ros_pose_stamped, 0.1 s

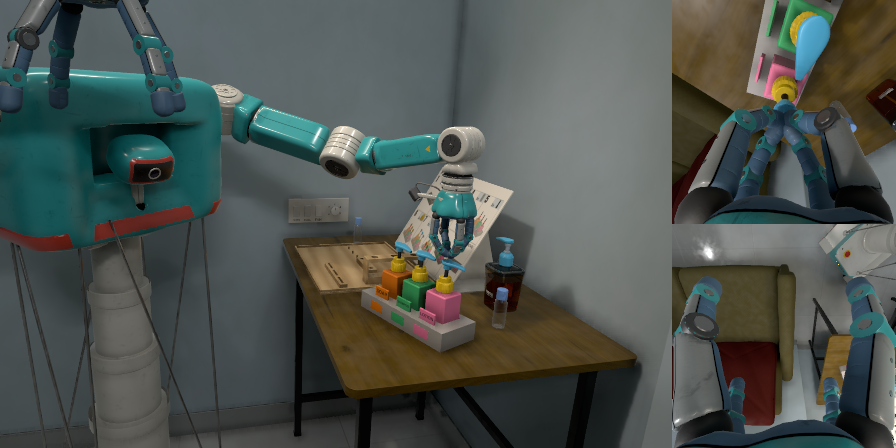R 513 -319 1215, 0 0 -100, 0 100 0, 126, tips 0 -73 123, 72 0 123, 0 72 123, -72 0 123. L 613 324 932, -1 -1 -100, -66 75 0, 2, tips 0 8 121, 7 0 120, 0 -7 120, -6 0 121. Base. Camera 895 -562 1222, -51 82 -26, 84 53 3
right_pose: {position: {x: 0.5131, y: -0.3194, z: 1.2153}, orientation: {x: 0.000, y: -1.000, z: 0.000, w: 0.000}}
right_gripper: {position: 0.1261}
right_thumb: {thumb_x: 0.0000, thumb_y: -0.0726, thumb_z: 0.1232}
right_index: {index_x: 0.0724, index_y: 0.0000, index_z: 0.1233}
right_middle: {middle_x: 0.0000, middle_y: 0.0724, middle_z: 0.1233}
right_ring: {ring_x: -0.0724, ring_y: 0.0000, ring_z: 0.1233}
left_pose: {position: {x: 0.6132, y: 0.3240, z: 0.9324}, orientation: {x: 0.350, y: -0.937, z: 0.002, w: 0.005}}
left_gripper: {position: 0.0022}
left_thumb: {thumb_x: 0.0000, thumb_y: 0.0081, thumb_z: 0.1211}
left_index: {index_x: 0.0066, index_y: 0.0000, index_z: 0.1201}
left_middle: {middle_x: 0.0000, middle_y: -0.0075, middle_z: 0.1205}
left_ring: {ring_x: -0.0065, ring_y: 0.0000, ring_z: 0.1205}
base: {forward: 0.0000, left: 0.0000, turn_left: 0.000}

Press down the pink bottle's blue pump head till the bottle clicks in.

right_pose: {position: {x: 0.5129, y: -0.3192, z: 1.2155}, orientation: {x: 0.000, y: -1.000, z: 0.000, w: 0.000}}
left_pose: {position: {x: 0.6132, y: 0.3242, z: 0.9278}, orientation: {x: 0.349, y: -0.937, z: 0.002, w: 0.005}}
left_gripper: {position: 0.0039}
left_thumb: {thumb_x: 0.0000, thumb_y: 0.0081, thumb_z: 0.1221}
left_index: {index_x: 0.0076, index_y: 0.0000, index_z: 0.1211}
left_middle: {middle_x: 0.0000, middle_y: -0.0075, middle_z: 0.1215}
left_ring: {ring_x: -0.0065, ring_y: 0.0000, ring_z: 0.1215}
base: {forward: -0.0002, left: 0.0001, turn_left: 0.000}
